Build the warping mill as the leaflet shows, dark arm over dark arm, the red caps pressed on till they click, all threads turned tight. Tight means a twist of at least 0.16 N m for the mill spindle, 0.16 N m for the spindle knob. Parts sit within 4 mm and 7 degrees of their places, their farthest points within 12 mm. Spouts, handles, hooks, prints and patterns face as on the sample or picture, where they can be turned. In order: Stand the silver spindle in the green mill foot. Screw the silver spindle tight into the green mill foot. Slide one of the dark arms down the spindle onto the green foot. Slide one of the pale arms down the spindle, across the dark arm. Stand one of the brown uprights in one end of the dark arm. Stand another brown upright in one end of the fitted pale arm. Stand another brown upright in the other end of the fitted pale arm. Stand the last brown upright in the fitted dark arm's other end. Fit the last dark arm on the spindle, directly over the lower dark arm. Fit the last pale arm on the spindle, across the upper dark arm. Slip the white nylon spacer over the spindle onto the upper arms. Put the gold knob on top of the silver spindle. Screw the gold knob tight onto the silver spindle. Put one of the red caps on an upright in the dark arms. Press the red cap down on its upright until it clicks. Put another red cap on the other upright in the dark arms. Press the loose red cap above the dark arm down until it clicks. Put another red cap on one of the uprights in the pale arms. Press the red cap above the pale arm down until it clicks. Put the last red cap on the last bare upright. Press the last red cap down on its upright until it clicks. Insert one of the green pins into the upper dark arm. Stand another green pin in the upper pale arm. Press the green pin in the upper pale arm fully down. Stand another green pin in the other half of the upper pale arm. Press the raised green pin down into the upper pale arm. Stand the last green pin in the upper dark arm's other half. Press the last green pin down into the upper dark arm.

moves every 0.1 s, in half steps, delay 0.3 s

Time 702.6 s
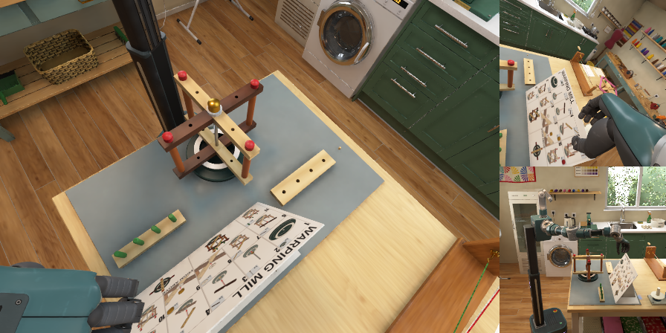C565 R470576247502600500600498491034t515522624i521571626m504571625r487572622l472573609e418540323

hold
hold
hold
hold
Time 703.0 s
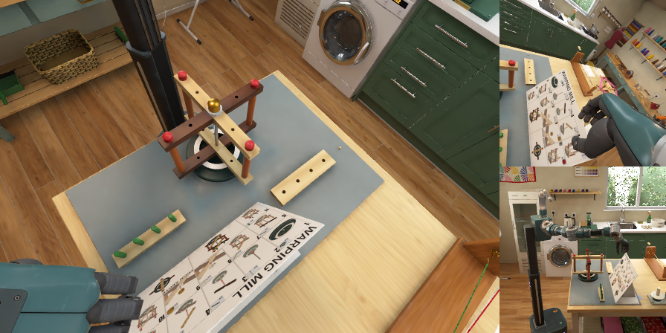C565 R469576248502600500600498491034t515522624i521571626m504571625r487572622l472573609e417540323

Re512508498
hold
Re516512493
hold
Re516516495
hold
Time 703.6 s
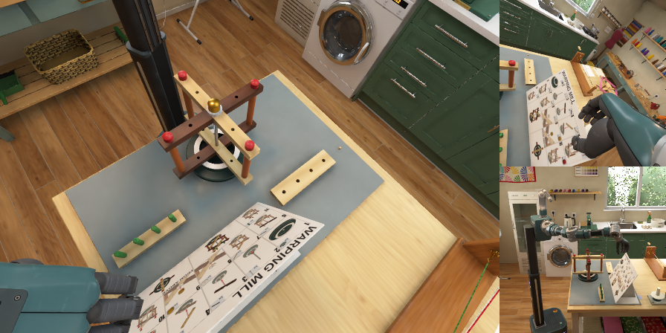C565 R469576248502600500600498491034t515522624i521571626m504571625r487572622l472573609e417541323

Re516512495
hold
Re518512495
hold
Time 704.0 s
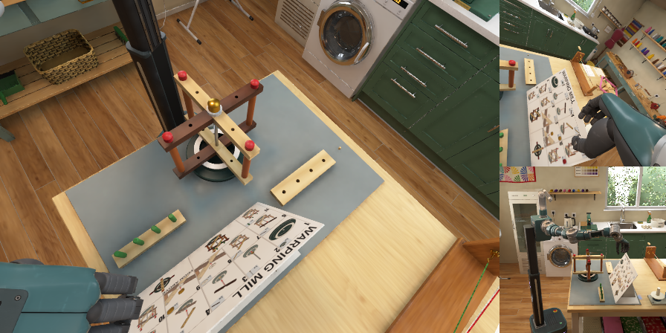C565 R469576248502600500600498491034t515522624i521571626m504571625r487572622l472573609e418544323

hold
hold
Re526514495
hold
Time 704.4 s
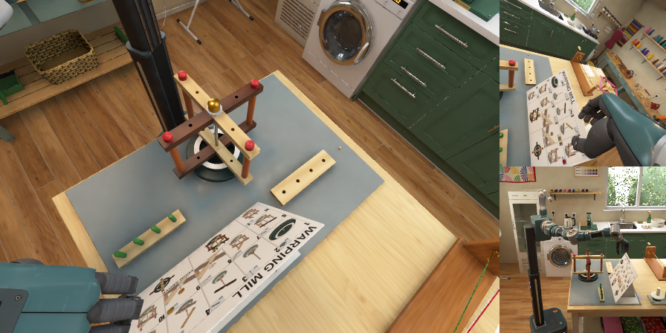C565 R469576248502600500600498491034t515522624i521571626m504571625r487572622l472573609e419547322

Re528516497
R498500506
hold
Re558548494
R500498508e566554491
Re562552494
R488512508t500503500i500497500m500497500r500497500l501498500
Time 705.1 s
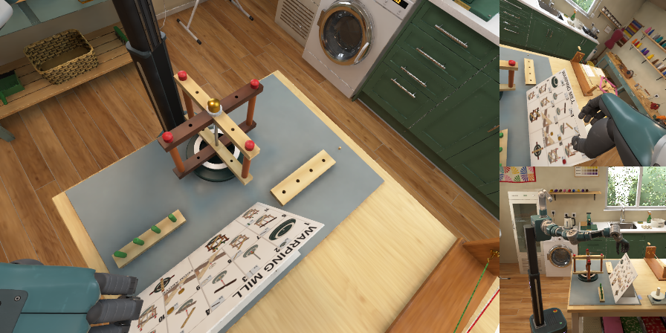C565 R469575248502600499600498491034t515522624i521571626m504571625r487572622l472573609e419547322

R484498509t501509499i500495499m500498500
R486484511t500501500i500499500m500499500r500499500l500499500
R485494515t499500500i501500500m500499500r500499500l500499500e500506498
R479522517500500500500t499498500i500501500e482524503
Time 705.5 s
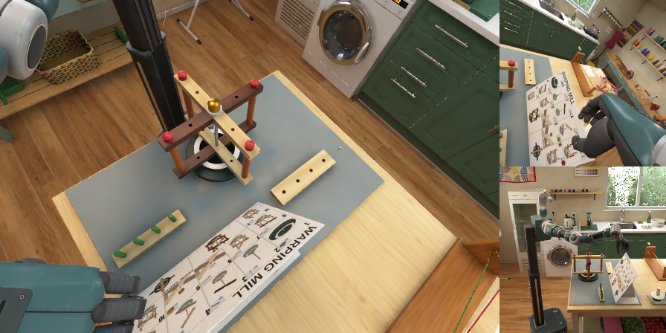C565 R470576248502600500600498491031t515523624i521570626m504570625r487571622l472572609e427554322

R475548519e458538508
R469560519
R469564521e452544514
R469568523e467552515
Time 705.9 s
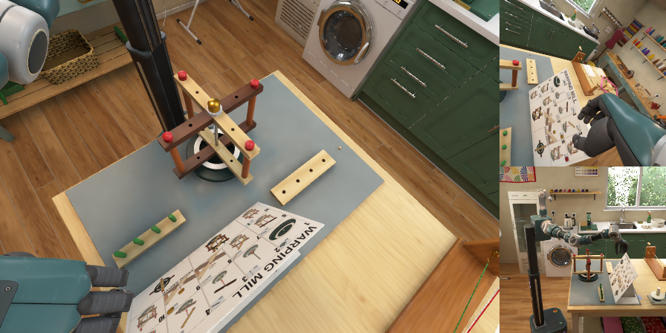C565 R466577249502600500600498491028t515525624i521568625m504569625r487569622l472571609e425557322

R469572523e477558517
R465582523
R459590526
R455596528
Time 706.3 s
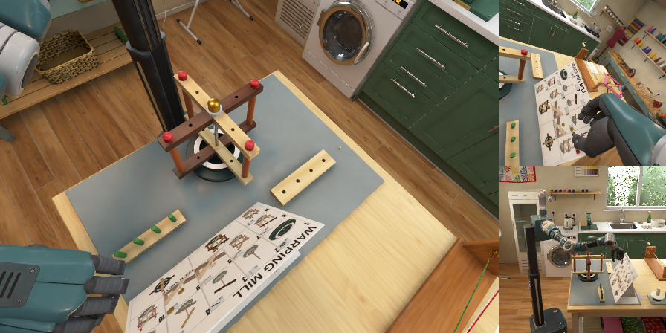C565 R460592253502600500600498491028t515525624i521568625m504569625r487569622l472571609e414568325

R453598528
R455598526
R457598526500500502500
R457598526
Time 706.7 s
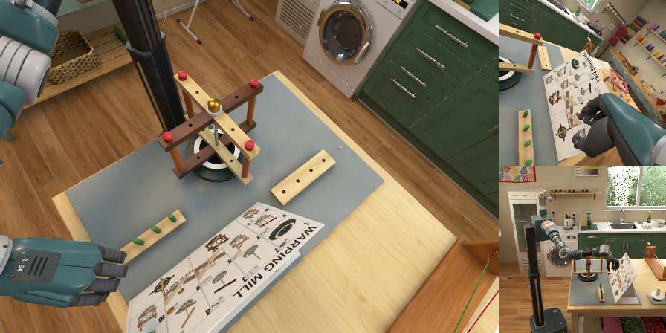C565 R451612257502600500600498491028t515525624i521568625m504569625r487569622l472571609e407582332

R457598526
R461596524
R467594519
R479578515
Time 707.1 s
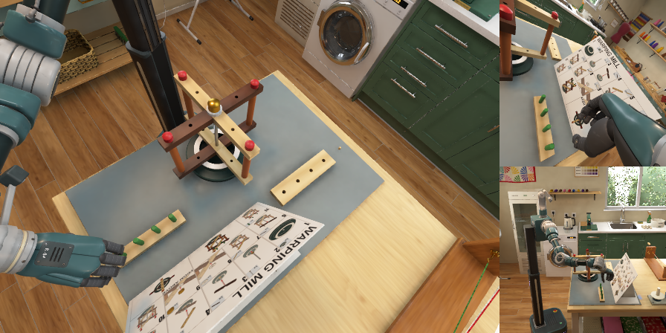C565 R441634262502600500600498491028t515525624i521568625m504569625r487569622l472571609e403594339

R490554510
R498528506
hold
hold
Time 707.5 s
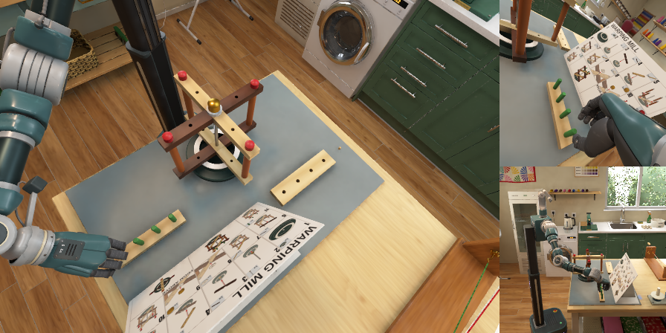C565 R435652265501600501600499491028t515525624i521568625m504569625r487569622l472571609e402600344

R500498504
hold
R500506500
R502518496
R502522498
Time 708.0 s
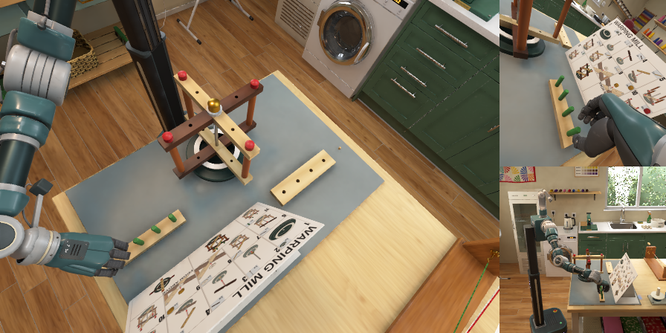C565 R435655265501600500600499491028t515525624i521568625m504569625r487569622l472571609e403601345

R502522502
R500518504
R500516504
R500508504
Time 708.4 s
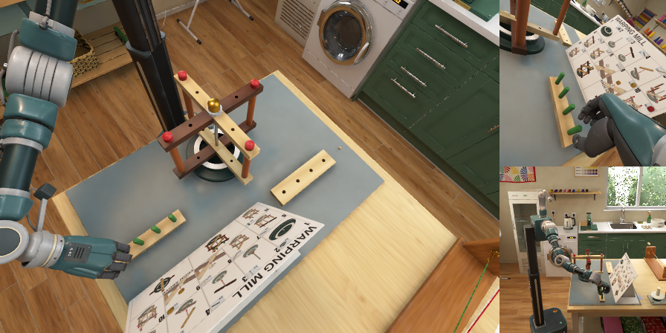C565 R435659264501600501600499491028t515525624i521568625m504569625r487569622l472571609e405600343

hold
hold
R498498506500502500500
Rt500501500i500498500m500497500
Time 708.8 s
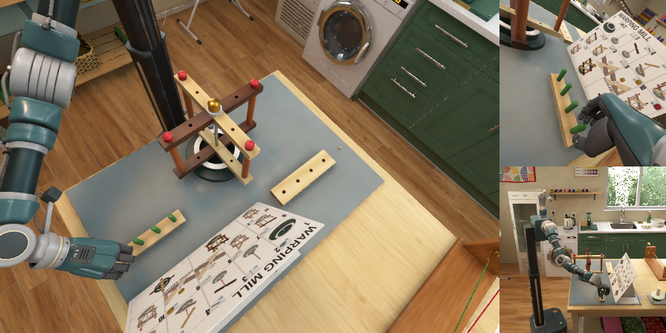C565 R435662264501600500600499491028t515525624i521568625m504569625r487569622l472571609e407600342

Rt501510501i501495501m499494501
Ri501495501
Rt501510500i500495500m500494501
Ri500495500m500493499
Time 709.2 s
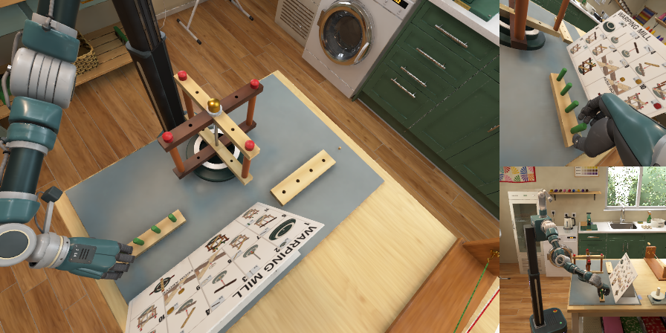C565 R435663264501600501599499490026t515526624i521567625m504567625r487569622l472571609e407600343

Ri500495500m500493499
Ri500495500m500495499
Rt499503499i500495499m501493498
Rt499506498m501492497
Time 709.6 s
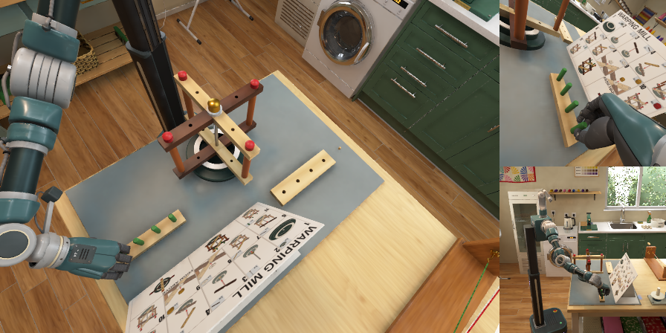C565 R435662264501600500599499490009t516536625i521561626m504559626r487569622l472571609e407600343

Rt499509498i499495499m501492497
Rt499513497i499494499m501492497
Rt498515495i498493498m501493496
Rt498517494i499493497m500494496
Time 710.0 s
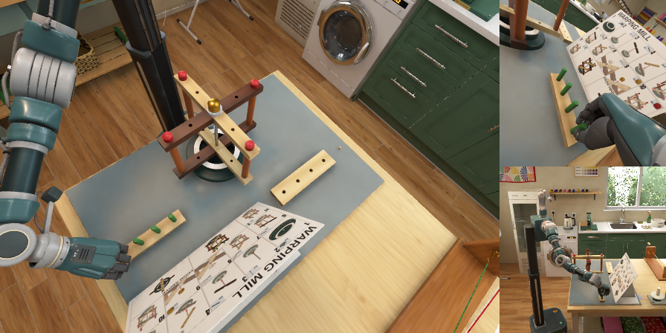C565 R435662264501600500599499490006t516536625i522557626m504556626r487569622l472571609e407600343

hold
Rt495502499i501498499m499499499
R500496504t495503498
R502496502i501495498m500497499
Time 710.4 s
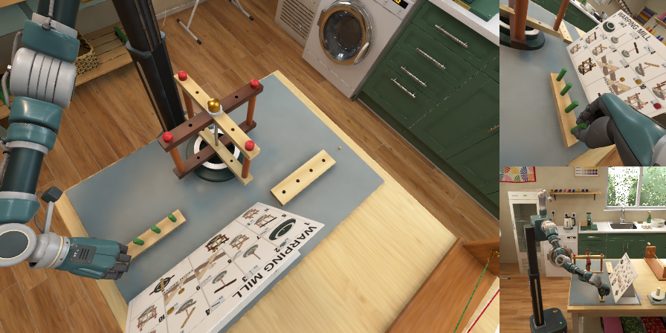C565 R435662264501600500599499490005t516537625i520557626m504556626r487569622l472571609e407600343

Rt497506497i500495498m501495498
Rt498509497i500495498m502492497
Rt500512497i499497500m502491497
hold
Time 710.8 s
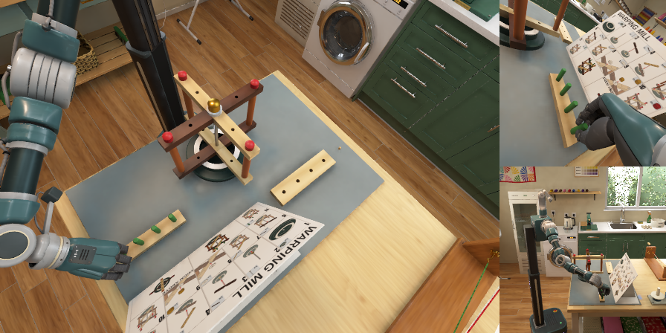C565 R435662263501600500599499490006t512536624i522555625m503558626r487569622l472571609e407600342

R498492504t500503500i499502501m499497499
R498478504t500505499i499503500m499495497
R500462504t501507498i499504500m499493496
R500448506t502510498i499503500m500492496
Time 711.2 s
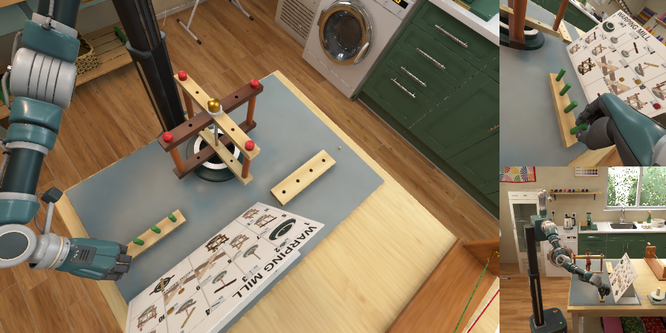C565 R435662263501600500599499490005t512536625i521554626m505558627r487569622l472571609e407600342

R500436506t502512497i499501500m501490495
R502416508t501513496i500498500m502489495
R506400512500502500500t499509497i501494499
R511394518500506500500
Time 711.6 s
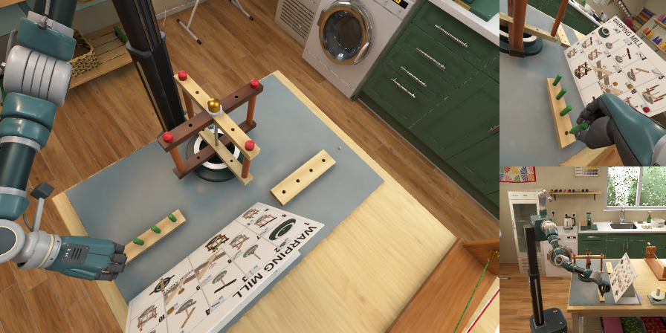C565 R435654263501600500599499490006t514538625i520559626m503558626r487569622l472571609e404600343

R515396525500508498500
R523400535500510498500
R532406545500514500500
R538414555500518500500
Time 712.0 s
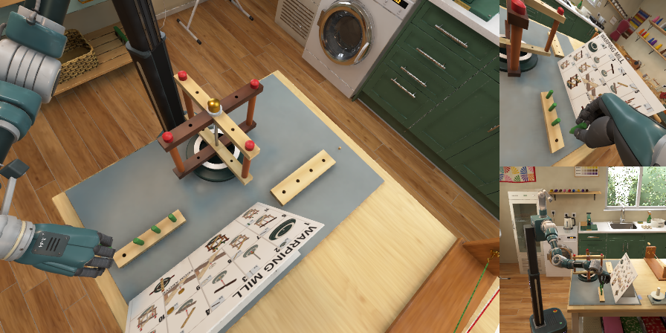C565 R437632266501600500599499487005t515537625i522557626m504556625r487569622l472571609e399598344

R545424564500520498500
R551434570500522498500
R557446578500526498500
R559458582500528498500
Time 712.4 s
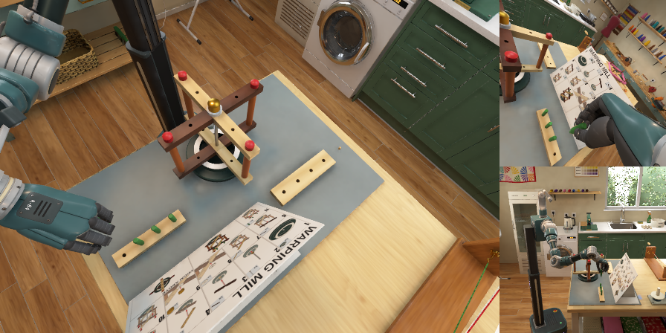C565 R445613276502600499597498476005t515537625i522557626m504556625r487569622l472571609e396600347

R561470586500528498500
R563480588500528496500
R565486588500530496500
R565488590500530498500
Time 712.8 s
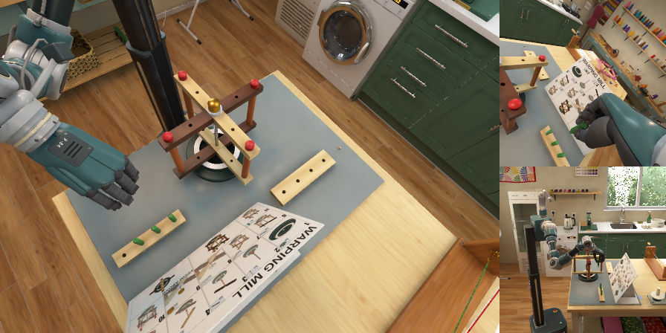C565 R457602292503600497590496457005t515537625i522557626m504556625r487569622l472571609e396605352

R565490590500530498500
R565492590498530498500e515494485
R565492588498530498500e500460460
R565492590500530498500e497422430
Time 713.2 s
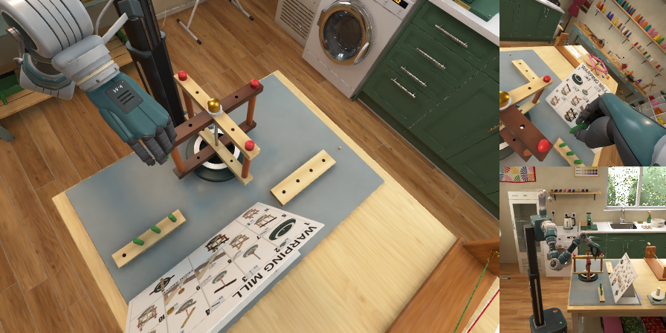C565 R472599311504600496579494439005t515537625i522557626m504556625r487569622l472571609e399609355

R561492586500528498500e513396411
R551494572500524500500e535408421
R544496558502520500500e560436442
R540496552502520500500e579474461
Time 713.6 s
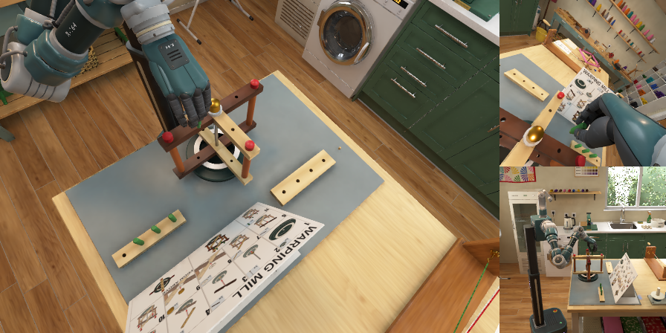C565 R486598330503600493563493423005t515537625i522557626m504556625r487569622l472571609e401601346

R532498547500516500500e573486475
R528496539500510500500e553472476
R519496533500508500500e533440469
R515496529500508500500e529422467
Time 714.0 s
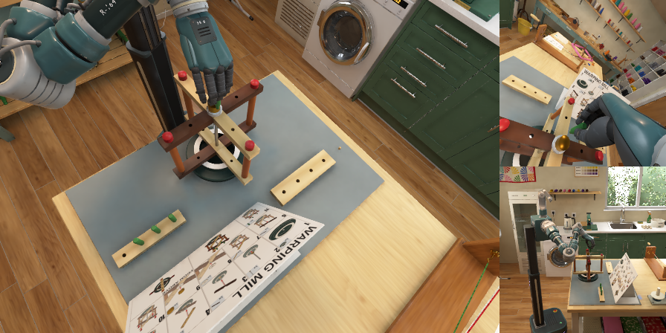C565 R495597342502600493550492414005t515537625i522557626m504556625r487569622l472571609e414587332

R515496529500508500500e531420471
R519498529500510500500e539424476
R521506531500512500500e545426482
R521516533500512500500e552432490
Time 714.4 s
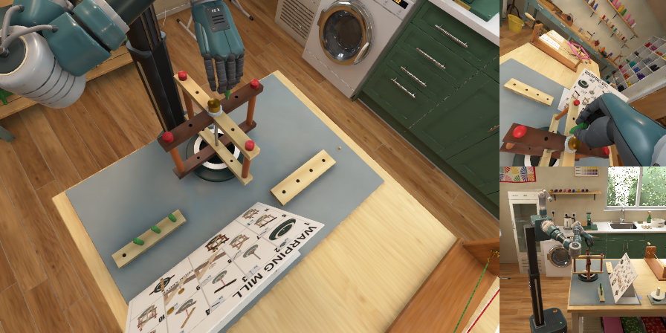C565 R499597348502600492545492411005t515537625i522557626m504556625r487569622l472571609e425576326

R517522529500512500500e546444494
R509530518498510500500e528468497
R502530508e510486500
R498516504
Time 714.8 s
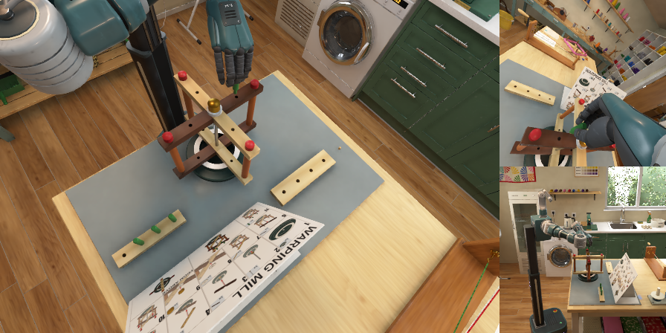C565 R504599354501600491537491407005t515537625i522557626m504556625r487569622l472571609e436561322

hold
hold
hold
R500500504
